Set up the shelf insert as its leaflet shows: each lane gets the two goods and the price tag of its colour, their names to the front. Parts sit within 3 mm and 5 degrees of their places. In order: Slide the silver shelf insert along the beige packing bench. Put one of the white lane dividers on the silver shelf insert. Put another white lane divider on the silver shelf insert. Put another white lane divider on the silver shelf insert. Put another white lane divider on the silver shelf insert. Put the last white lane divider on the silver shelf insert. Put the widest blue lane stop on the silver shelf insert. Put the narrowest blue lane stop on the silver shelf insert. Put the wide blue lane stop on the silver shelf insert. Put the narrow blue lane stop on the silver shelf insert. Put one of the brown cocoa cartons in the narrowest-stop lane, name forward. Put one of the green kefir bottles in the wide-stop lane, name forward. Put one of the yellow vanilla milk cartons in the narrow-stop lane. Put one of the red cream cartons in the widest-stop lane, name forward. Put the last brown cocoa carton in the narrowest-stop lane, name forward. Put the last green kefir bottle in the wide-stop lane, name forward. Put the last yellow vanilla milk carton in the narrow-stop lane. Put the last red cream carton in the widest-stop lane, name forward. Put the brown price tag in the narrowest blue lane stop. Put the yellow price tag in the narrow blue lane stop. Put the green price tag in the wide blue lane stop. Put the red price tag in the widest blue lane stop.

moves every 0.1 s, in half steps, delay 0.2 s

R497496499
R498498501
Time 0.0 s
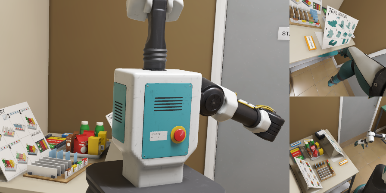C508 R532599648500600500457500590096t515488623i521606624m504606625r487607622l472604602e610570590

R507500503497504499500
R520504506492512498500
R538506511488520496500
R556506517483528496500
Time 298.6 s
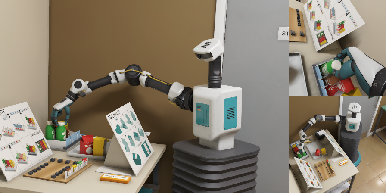C508 R394619772499600501413500451030t515523624i524568625m506569625r490543556l478542551e490552801

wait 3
R504494500
hold
Rt502514497i499492498m500494498
Rt500504499i500498499m500498499
Rt500499500i500501500m500501500
Rt500497500i500503500m500503500
Rt500495500i500507500m500506500
Rt500489500i500513500m500512500r500499502l500499501
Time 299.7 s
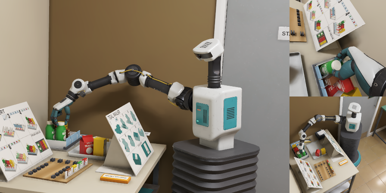C508 R394618772499600501413500451033t515521624i524569625m506569625r490543556l478542551e490552801

Rt500492500i500510500m500510500r500498506l501498505
Rt500496500m500505500r500498504l500498504
Rr500498506l501498506
Rr500499505
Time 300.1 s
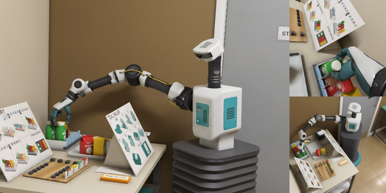C508 R394618772499600501413500451054t514512624i524581626m506581625r490541560l478540554e490551801

R506492498l501500504
R509476499500494500500r500500502l500500502
R513458499501486502500r500500501
R518448498504476502500r500500501
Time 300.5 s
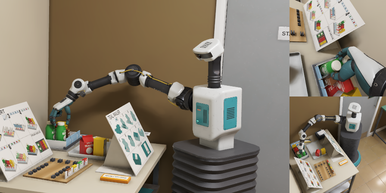C508 R394618772499600501413500451054t514512624i524582625m506581625r490540565l479539559e490551801

R524452497506468501500
R527460497504464500500
R529468498504462500500
R532474498506460498500
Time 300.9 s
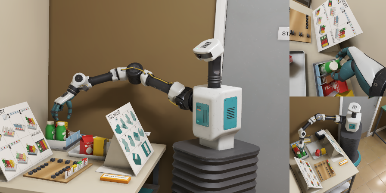C508 R396610772498600504422500438054t514512624i524582625m506581625r490540566l478539560e492549803

R535480499506460498500
R535484499504462500500
R535486499504462500500
R535488499504462500500
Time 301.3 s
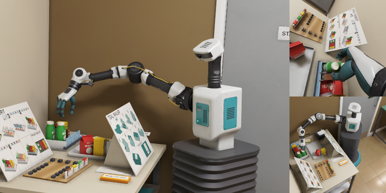C508 R402605772497600507443504418054t514512624i524582625m506581625r490540566l478539560e493548804

R535490499504462500500
R537490498506462498500
R537490498506462498500
R535490499503462498500
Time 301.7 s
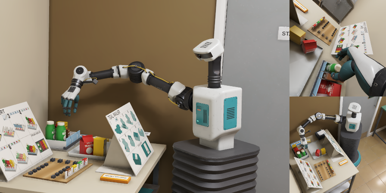C508 R409603772494599509471507405054t514512624i524582625m506581625r490540566l478539560e493547805

R535492499503462498500
R535494499504462500500
R533492500504462500500
R533492500506462498500
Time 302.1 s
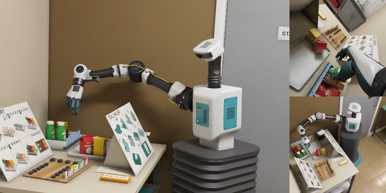C508 R415602772493599511495510401054t514512624i524582625m506581625r490540566l478539560e493547804

R533492500505462497500
R535494499505462497500
R533494500503462498500
R532492501504462500500
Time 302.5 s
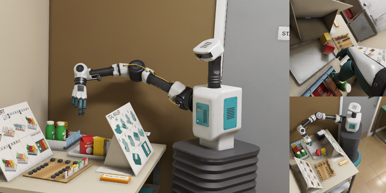C508 R421601772490599512523514404054t514512624i524582625m506581625r490540566l478539560e493545803

R532492501503462498500
R531492500505462497500
R531492500505462497500
R529492501503462498500
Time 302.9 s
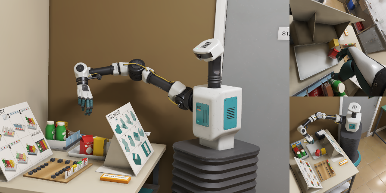C508 R427600773488599511549516414054t514512624i524582625m506581625r490540566l478539560e494544802

R529492501503462498500
R529492501503462498500
R529490501505462497500
R527492502505462497500
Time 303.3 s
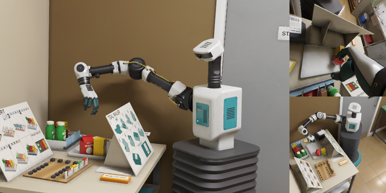C508 R432599773486598511571517432054t514512624i524582625m506581625r490540566l478539560e494542801

R527492502505462497500
R526492500503462498500
R526490500502462496500
R524490501504462495500
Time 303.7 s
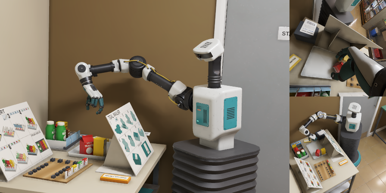C508 R437598773485598510588518456054t514512624i524582625m506581625r490540566l478539560e494539799

R524492501505462497500
R524492501505462497500
R525490503504462495500
R524490501504462495500
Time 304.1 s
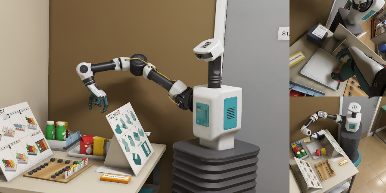C508 R442597774485599508597516482054t514512624i524582625m506581625r490540566l478539560e495536798

R522490500505462497500
R522490500505462497500
R523490502504462495500
R523490502504462495500
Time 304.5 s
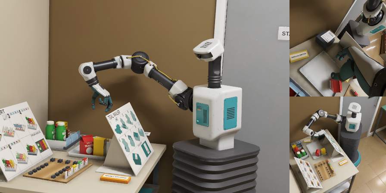C508 R446596774486599507598513511054t514512624i524582625m506581625r490540566l478539560e497533797

R522490500502462496500
R522490500504462495500
R522490500504462495500
R522490500504462495500
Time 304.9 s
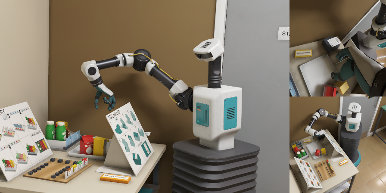C508 R450595774487599506592510538054t514512624i524582625m506581625r490540566l478539560e499530797

R520490502504464495500
R520490502504464495500
R519490500504462495500
R519490500504462495500
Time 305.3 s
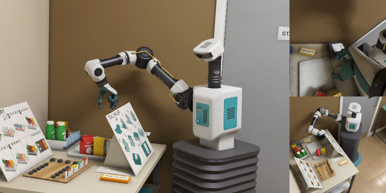C508 R454593775489599505578505562054t514512624i524582625m506581625r490540566l478539560e502526797

R519490500504464495500
R517490501502468496500
R514492500503474498500
R510494501502486499500
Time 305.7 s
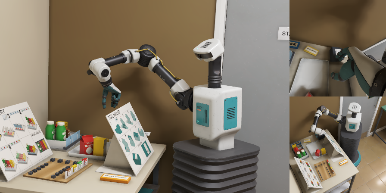C508 R458592775491599505558501581054t514512624i524582625m506581625r490540566l478539560e505523798

hold
hold
hold
hold
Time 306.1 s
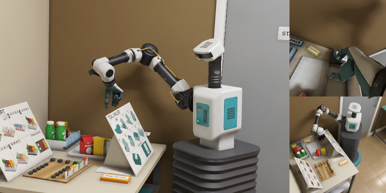C508 R459591775492600505548499588054t514512624i524582625m506581625r490540566l478539560e507522799

hold
R502498499
hold
R502496499
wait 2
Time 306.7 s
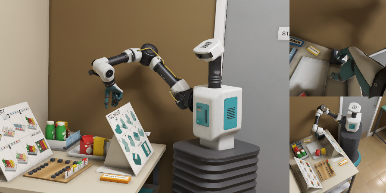C508 R459591775492600505548499588054t514512624i524582625m506581625r490540566l478539560e507522799

B501500502
B504503512
B510507530
B515511546
B518512553
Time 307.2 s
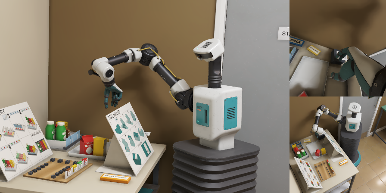C508 R458591774492600505547500588054t514512624i524582625m506581625r490540566l478539560e506522797

B517512550
B514509539
B507505520
hold
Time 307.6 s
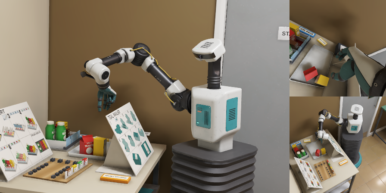C508 R451591744491600504534499594054t514512624i524582625m506581625r490540566l478539560e495522775

hold
hold
hold
hold
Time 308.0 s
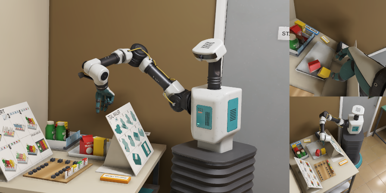C508 R451591739491600503531500595054t514512624i524582625m506581625r490540566l478539560e493522771

hold
hold
hold
R506524501
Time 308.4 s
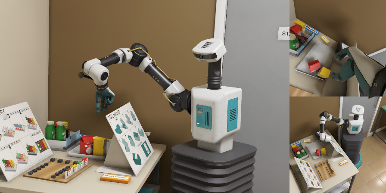C508 R450591737491600504531499595054t514512624i524582625m506581625r490540566l478539560e493522770

R506554498
R505580497
R502588496
R505590497499498503500
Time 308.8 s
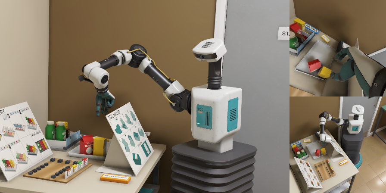C508 R451597738491600504530499595054t514512624i524582625m506581625r490540566l478539560e491524770

R506588498
R506576498
R504566500
R504550500
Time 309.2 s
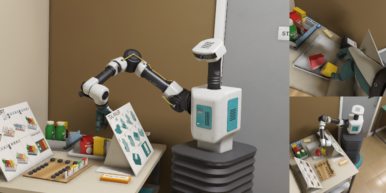C508 R451617737490599504530500595054t514512624i524582625m506581625r490540566l478539560e485531767

R504536500
R503518501
hold
hold
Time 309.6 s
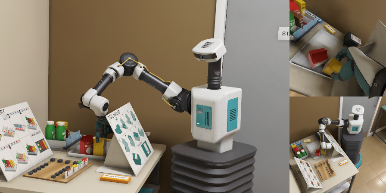C508 R451629737490599504530500595054t514512624i524582625m506581625r490540566l478539560e481535763

hold
R503496498t501505500i500495500m500495500
hold
Rt500505500i500495500m500495500
R503496501t500504500i500495500m500495500
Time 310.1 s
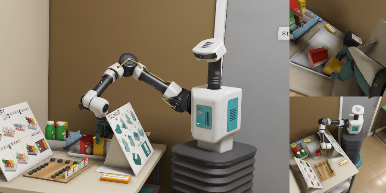C508 R451630737490599503530500595049t515514624i524579626m506578626r490540566l478539560e481535763

Rt500504500i500495500m500495500
Rt500504500i500495500m501495500
Rt500499500i500494500m501495500
Rt500499500i500494500m500499500
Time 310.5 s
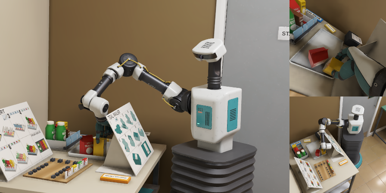C508 R451630737490599503530500595039t515519624i524573626m506573625r490540566l478539560e481535763

Rt500507499i499498499m500497499r500500499
Rt501516497i499497499m499496498r500500497l501501498
Rt502521496i499495498m500493497
Rt501518496i499493498m500492497r500500497l501501497
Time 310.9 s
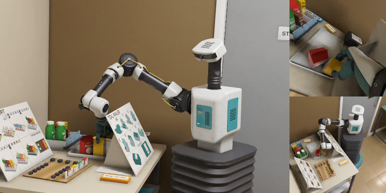C508 R451630737490599503530500595037t515517625i524569626m506570626r490540566l478539560e481535763

Rt501517496i499491498m500490497r500500497
Rr500500497l500500498
Rr500500497l500500498
hold
Rr500501497l500501498
R503484501
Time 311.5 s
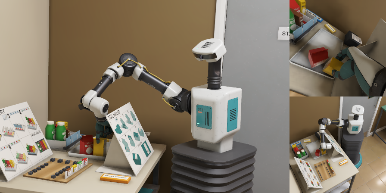C508 R451630737490599503530500595034t515521624i524570625m507570625r490540560l479540555e481535763

R504462502r500501498l500501498
R500438496499500498500
R495418484498500497500r499501498l500501498
R484406482498500497500
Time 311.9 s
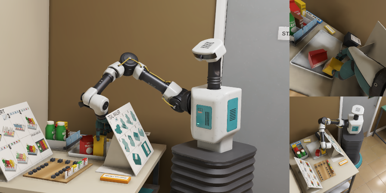C508 R451625737490599503530500596034t515521624i524570625m507570625r490541557l478541553e482534764

R474402488498500497500
R458410508
R444424531
R436446553501498502500
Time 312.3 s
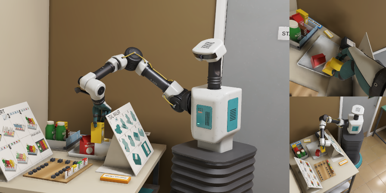C508 R446606734493600502530501596034t515521624i524570625m507570625r490542556l478542551e487527764

R433466566
R434482575
R436492579504500502500
R441496583
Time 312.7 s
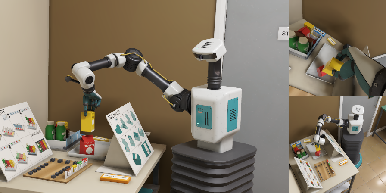C508 R432597746493600501529501596034t515521624i524570625m507570625r490542556l478542551e487529768

R446500587504498502500
R451502591504496502500
R455504593
R461506591504496502500
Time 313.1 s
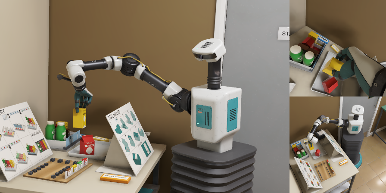C508 R418597766492600503528499596034t515521624i524570625m507570625r490542556l478542551e484537775

R465508594506496501500
R469512596508496502500
R470518595510494501500
R476524589514492500500
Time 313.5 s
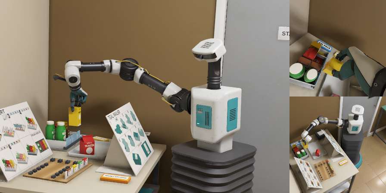C508 R410599783492600505526497597034t515521624i524570625m507570625r490542556l478542551e483542779

R481530581518492498500
R486532568518492498500
R490530551518494498500
R496524531514496500500
